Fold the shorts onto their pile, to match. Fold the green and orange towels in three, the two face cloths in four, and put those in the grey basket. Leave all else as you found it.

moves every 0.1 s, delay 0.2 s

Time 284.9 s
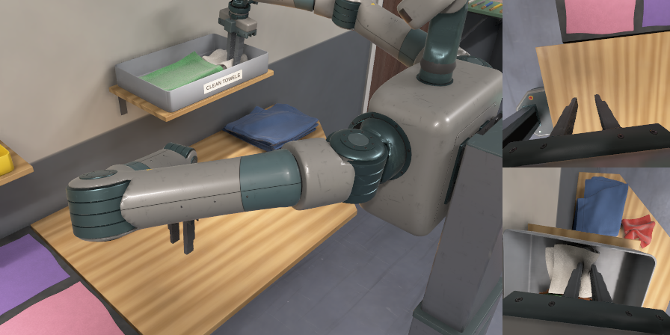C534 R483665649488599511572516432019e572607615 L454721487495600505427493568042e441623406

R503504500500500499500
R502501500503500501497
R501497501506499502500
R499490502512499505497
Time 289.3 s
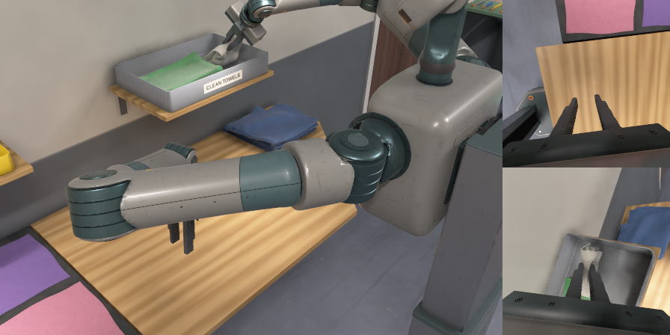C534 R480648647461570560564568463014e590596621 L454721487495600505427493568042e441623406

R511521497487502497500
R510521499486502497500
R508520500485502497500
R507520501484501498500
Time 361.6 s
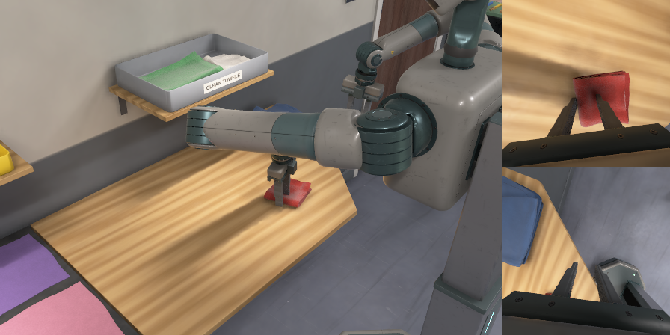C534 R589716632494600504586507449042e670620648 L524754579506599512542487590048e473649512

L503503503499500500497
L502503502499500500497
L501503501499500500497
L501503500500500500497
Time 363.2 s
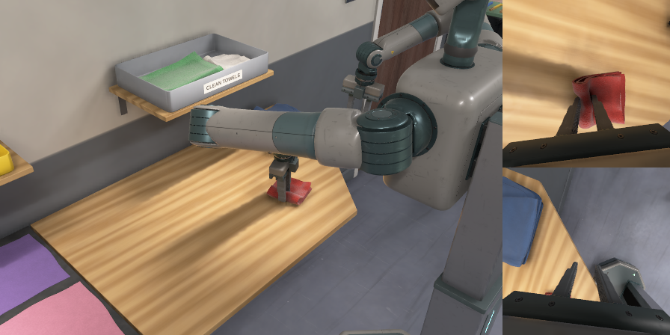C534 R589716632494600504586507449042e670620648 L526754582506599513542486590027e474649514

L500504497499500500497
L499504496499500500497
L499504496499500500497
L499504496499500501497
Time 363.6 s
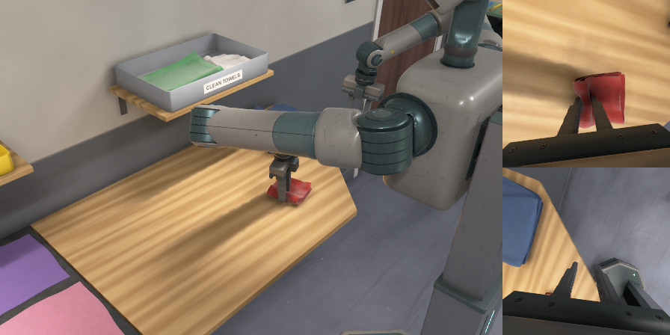C534 R589716632494600504586507449042e670620648 L526754582505599512542487590025e474649514

L500504497499500501497
L500504497499500501497
L500504497499500500497
L500504497499500500497
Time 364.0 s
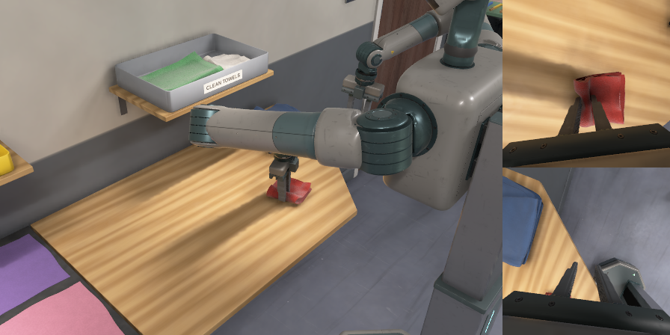C534 R589716632494600504586507449042e670620648 L526754582505599512542487590023e474649514

L500504497499500500497
L500504497499500500497
L500500498499499500497
L501494500500499500497
L502483502501498499497
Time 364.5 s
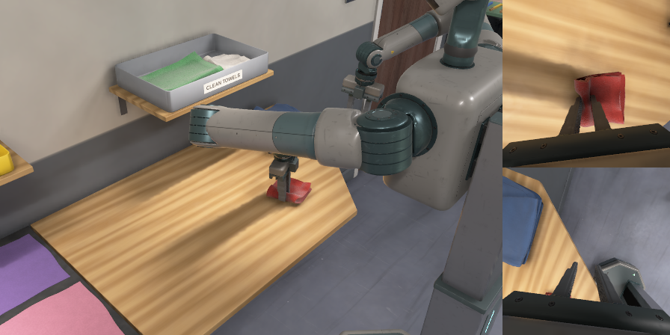C534 R589716632494600504586507449042e670620648 L526754582505599512542487590022e474649514

L501472503503497499497
L499463502504494499497
L498459499505491499497e488477487
L496458497505490498497e489477487
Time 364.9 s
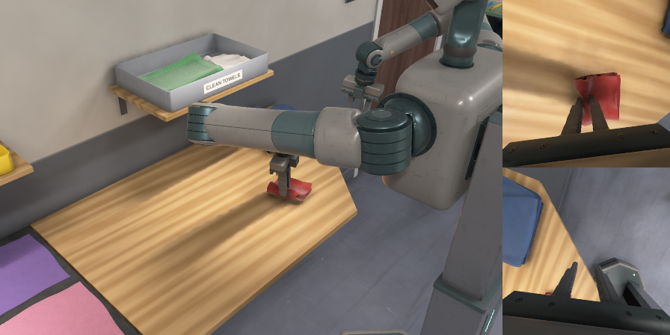C534 R588716632494600504586507449042e670620648 L526748583506599514540485591016e473647514

L495459496505489498497
L495464496504491499497
L495470496503492499500
L497478497502495499497
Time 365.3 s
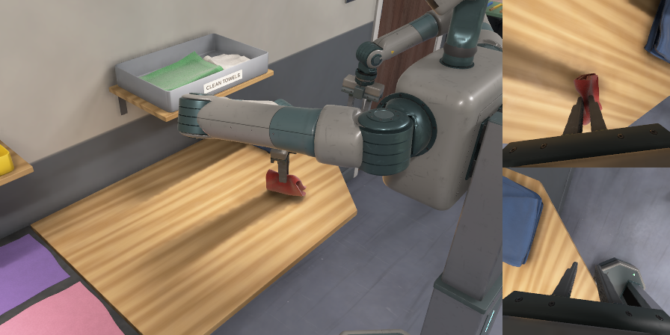C534 R589716632494600504586507449042e670620648 L525734582506598520528479594013e469639509

L497484498502496499500
L499490498501498500497
L499495498501499500500
L500498498
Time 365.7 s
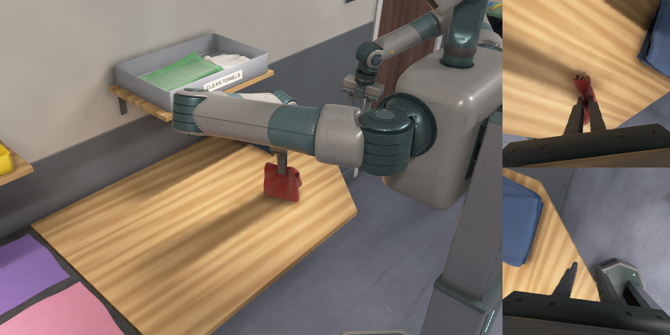C534 R589716632494600504585507449042e670620648 L523727582505597523522476595011e467634505

hold
hold
hold
hold
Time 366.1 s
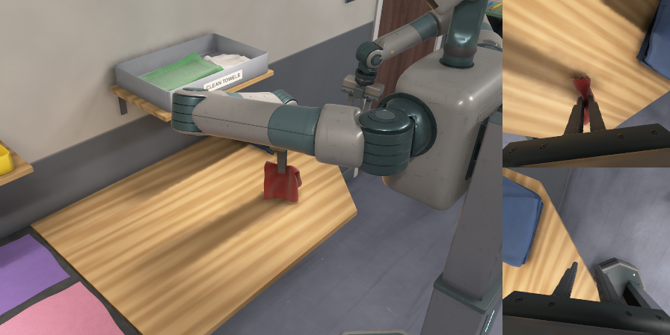C534 R589716632494600504585507449042e670620648 L523726581505597523522476595011e466634505

L500499499
hold
hold
hold
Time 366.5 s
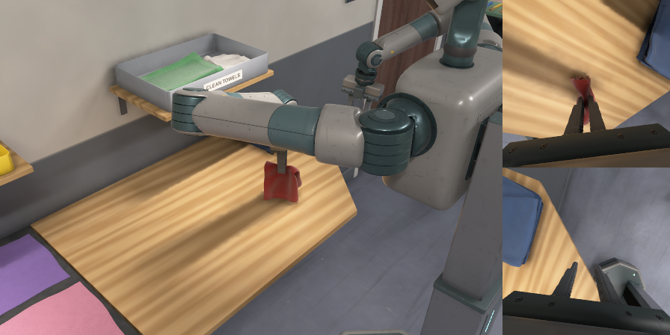C534 R589716632494600504586507449042e670620648 L523726581505597523522476595011e466634505

hold
hold
hold
hold
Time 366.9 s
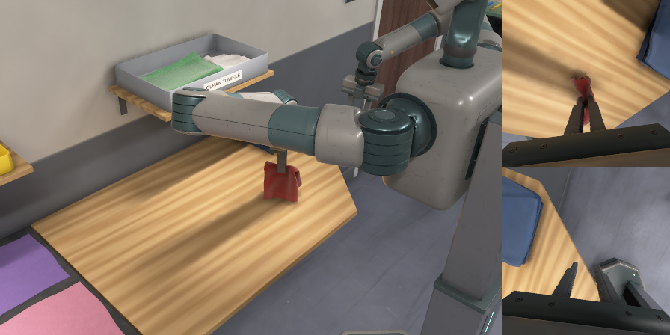C534 R589716632494600504586507449042e670620648 L523726581505597523522476595011e466634505

hold
hold
hold
hold
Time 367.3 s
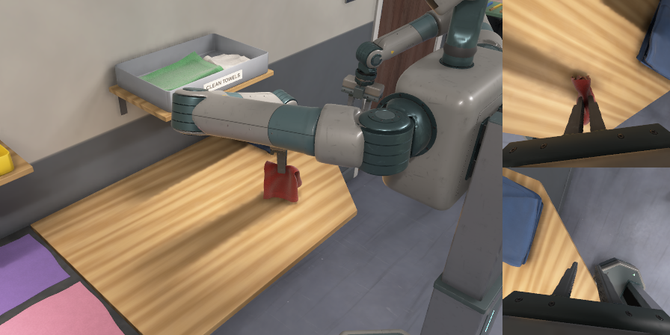C534 R589716632494600504586507449042e670620648 L523726581505597523522476595011e466634505

hold
hold
hold
hold
hold
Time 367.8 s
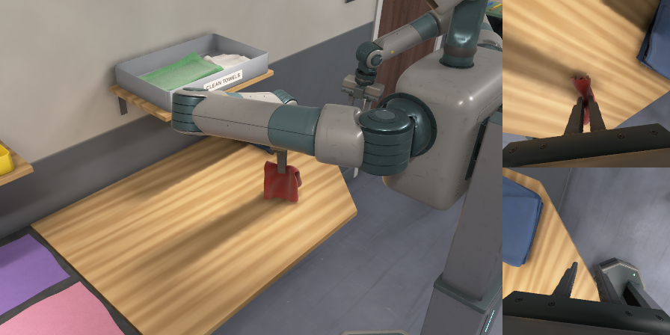C534 R589716632494600504586507449042e670620648 L523726581505597523522476595011e466634505

L498490498501496500500
L496480497501493500500
L492464496502488500500
L490454495502485500500
L488447495502482500500e494467488
L487446495502482500500e495465488
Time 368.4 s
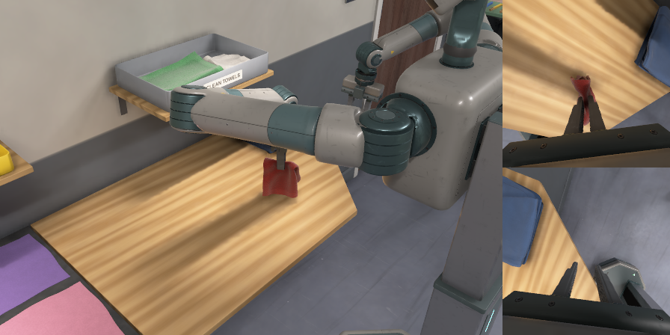C534 R589716632494600504586507449042e670620648 L522721581503597525516475596011e465631504

L486445495502482500500e497466489
L485446494502483500500e498466488
L485445493502483500500
L484446493502483500500
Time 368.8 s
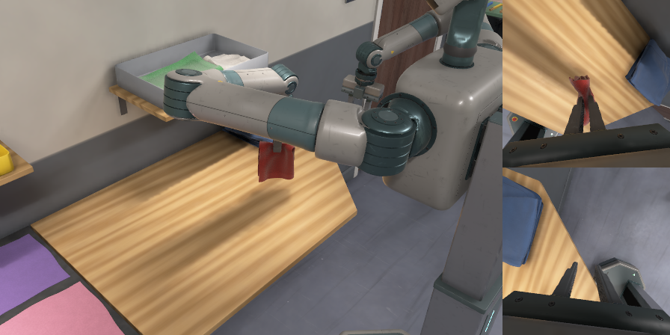C534 R589716632494600504586507449042e670620648 L517703580498596527496473596011e463620499

L484446493502483500500
L484446493502484501500
L483446493502484501500
L483446493502484501500e504466487
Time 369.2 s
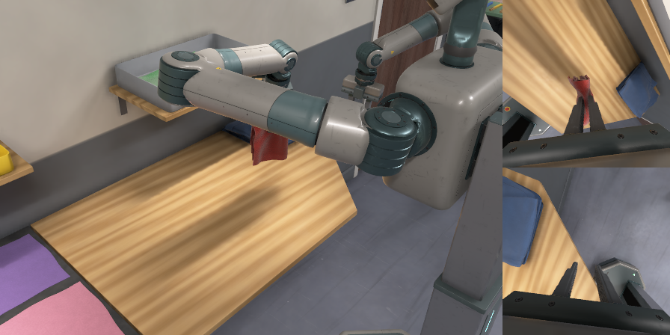C534 R589716632494600504585507449042e670620648 L512685578493595529477470593011e463608495

L482447494502485501500e505467487
L482447495503486502500e506468487
L481447496503487502500e506471488
L481447497504488502500e507472488
